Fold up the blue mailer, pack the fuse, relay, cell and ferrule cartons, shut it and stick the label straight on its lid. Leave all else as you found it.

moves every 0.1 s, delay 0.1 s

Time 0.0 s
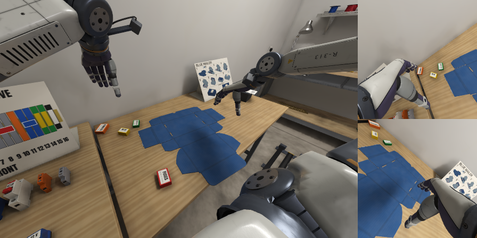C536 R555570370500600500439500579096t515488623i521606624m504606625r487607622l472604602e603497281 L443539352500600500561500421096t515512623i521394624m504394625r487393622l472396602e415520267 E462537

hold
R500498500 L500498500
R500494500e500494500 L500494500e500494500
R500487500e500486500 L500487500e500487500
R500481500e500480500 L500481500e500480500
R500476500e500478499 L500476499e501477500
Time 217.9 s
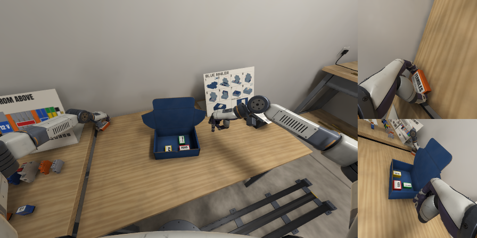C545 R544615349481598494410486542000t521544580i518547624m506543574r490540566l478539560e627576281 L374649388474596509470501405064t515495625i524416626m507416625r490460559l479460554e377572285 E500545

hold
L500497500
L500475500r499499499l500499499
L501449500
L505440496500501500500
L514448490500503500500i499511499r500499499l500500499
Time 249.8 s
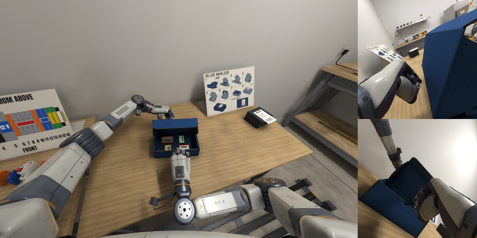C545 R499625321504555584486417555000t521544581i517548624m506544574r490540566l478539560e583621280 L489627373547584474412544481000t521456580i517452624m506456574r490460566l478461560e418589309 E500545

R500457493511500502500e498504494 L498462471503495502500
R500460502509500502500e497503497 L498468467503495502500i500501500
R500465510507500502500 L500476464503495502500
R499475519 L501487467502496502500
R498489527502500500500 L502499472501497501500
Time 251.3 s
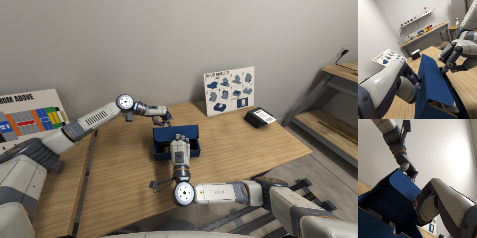C545 R498615333504548587487413548000t521542581i519538621m506544574r490540566l478539560e584621281 L488611352545589487412540473000t521456580i517450625m506456574r490460566l478461560e390583295 E500545

hold
R500499499500500501500 L502508495i501506498
R503511481499498500500i497518503e507502491 L501501499499498500500i501505498
R506519465500496500500i497516503e512505483 L500498499499497500500
R507515456501497500500i497513502e511508479 L500499498500497500500i500501500
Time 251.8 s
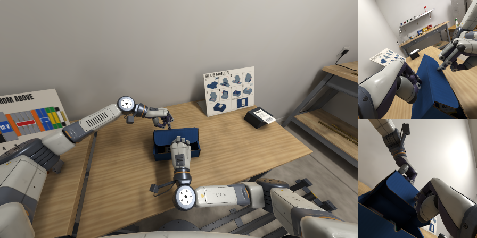C545 R499617328502548588487413548000t521544581i516558627m506544574r490540566l478539560e584621280 L489612350544589486413539471000t521456580i518456623m506456574r490460566l478461560e390584294 E500545

R505503458502499501500e504509481 L501502496i499497501
R503484472503500501500i499503500e499505491 L501504495i499497501
R501471489504500501500i501492499e497500502 L500504495i499497501
R499468505504500501500i502488498e495496510 L500505496
R499472515i502490498e495494514 L501504496501499501500
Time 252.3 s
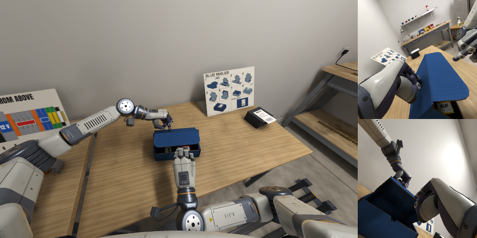C545 R501611315499544590487411543000t521544581i515559627m506544574r490540566l478539560e587624274 L489613348544589487413539470000t521456580i517453624m506456574r490460566l478461560e388584293 E500545

R498484521i501491498e498493514 L501503497
R498494521i501494498 L501502498
R499499513
R500500504
Ri500499500 Li500499500
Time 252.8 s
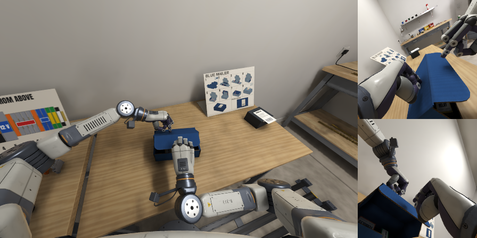C545 R500605323499543590488410542000t521544581i517548624m506544574r490540566l478539560e586621279 L489614347544589488413539470000t521456580i517453624m506456574r490460566l478461560e387584292 E500545

Ri500498500
Ri500499500
R500503502 L500501499i499497501
R499510508i500501500 L500501498i499496501
R499516512 L501501497500499501500
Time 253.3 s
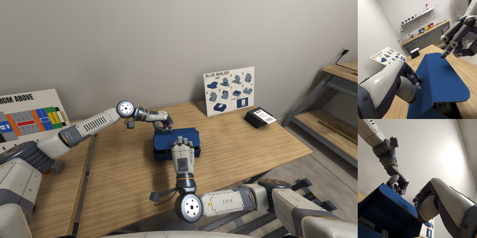C545 R500606324499543591488410542000t521544581i517547624m506544574r490540566l478539560e586621279 L489614347544589488413539470000t521456580i517451625m506456574r490460566l478461560e387584292 E500545

R500518511499500500500 Li500497501
R500518507 Li501504499
R499516504498500499500i500502501e501500500 L500501499i501505498
R499516504497500499500e500500501 L500502498501499500500i501507498
R499516505497500499500i499502501 L500503497i501505498
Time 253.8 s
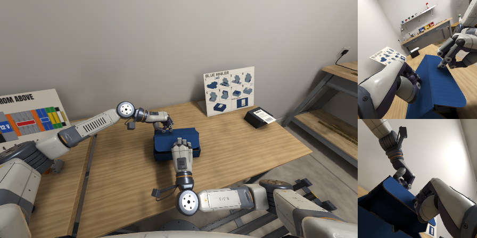C545 R499614328499544590487411544000t521544580i518546624m506544574r490540566l478539560e587621279 L489615346543590489413538469000t521456580i518452624m506456574r490460566l478461560e387584292 E500545

R500517505497500499500i499502501 L500505496501498501500i500501499
R500519504 L501508495501497502500i500504498
R500517502498500500500 L501508494501497502500i500501499
R500510501 L501505496i501504498
Li500502500
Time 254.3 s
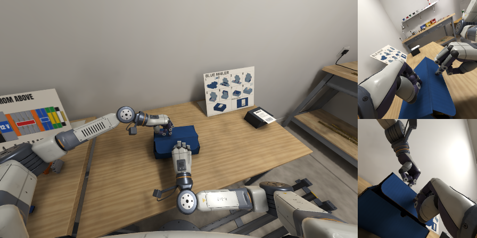C545 R499623329500548588486413547000t521544581i517547624m506544574r490540566l478539560e587622277 L489617344541591492413537466000t521456580i518457622m506456574r490460566l478461560e385583290 E500545

Li499496502
Ri499502501 Li499498501
Li499497501
R500501501500499499500 L499505512501498501500i499497501
R501503500500497499500 L499511527502494502500e508499509
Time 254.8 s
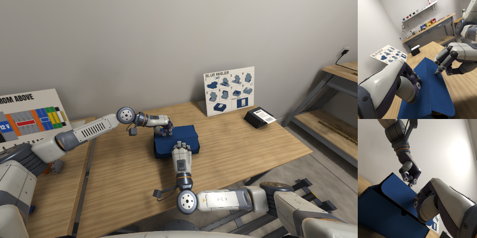C545 R499623329500548588486413547000t521544581i517549625m506544574r490540566l478539560e587622277 L490618344541591493414537466000t521456580i518454624m506456574r490460566l478461560e385583290 E500545

R502503500 L499517540502494502500i500499501
L500521545
R500500501i500499500 L500521537500500500500
R499499502 L500518526
R499497503 L500512513500501500500
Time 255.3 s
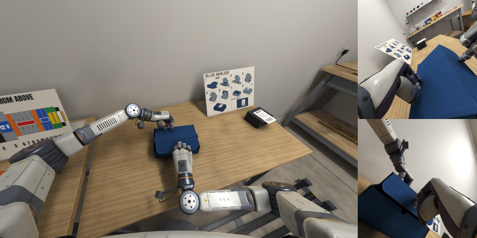C545 R500624329498548588484413547000t521544581i517550625m506544574r490540566l478539560e589621277 L489627363540592496415536462000t521456580i517452624m506456574r490460566l478461560e394587296 E500545

R499495505i500499500 L500508504
R499496507 L499506500499501499500
R499499508 L499505500
R499502509e499497506 L500505501499501500500
R499504509i499502501
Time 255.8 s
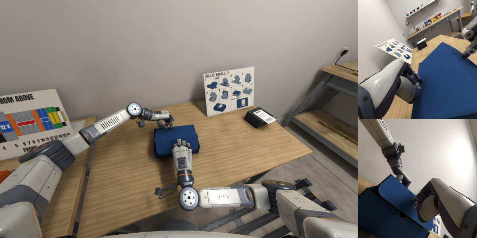C545 R499622331498548588484413547000t521544581i518545623m506544574r490540566l478539560e588621278 L489629366542591495415537463000t521456580i517452625m506456574r490460566l478461560e397590298 E500545

R499504507i499504502
R500503505
Ri499506502
Ri498508503
Li500502499
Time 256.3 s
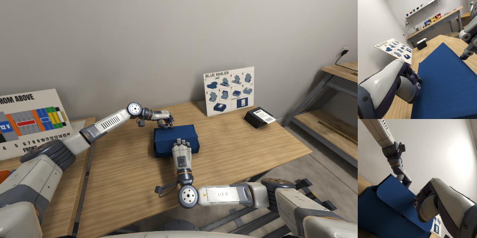C545 R499623333497548588484413547000t521544581i518543623m506544574r490540566l478539560e588620280 L489629366541591495415537463000t521456580i517451625m506456574r490460566l478461560e398590298 E500545

Ri498508503
Li500503499
R501501502i499507502 L501503497i499500500
R501501498i499507502 L501500495500500501500i500501500
R502500496i499507502 L502497492i500503499
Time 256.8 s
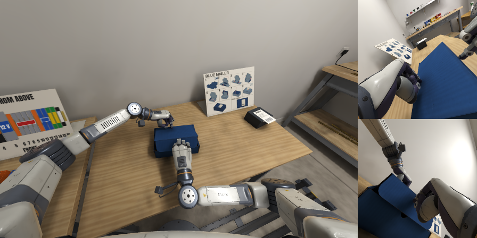C545 R499623333497548588484413547000t521544581i517547624m506544574r490540566l478539560e588620279 L489629366541591495415537463000t521456580i517451625m506456574r490460566l478461560e398590298 E500545

R502498497 L502494491
R501497500 L501494493499501499500
R500499503i499503501
R499502505
R499504507i500501500
